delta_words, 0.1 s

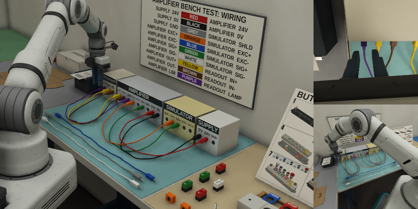R -226 617 1645, 0 100 0, 72 0 -69, 22. Base. Camera 700, 2 40 92, 100 -4 0

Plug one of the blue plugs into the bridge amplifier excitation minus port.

R left 14 up 6 near 19 ccw 9 open 2
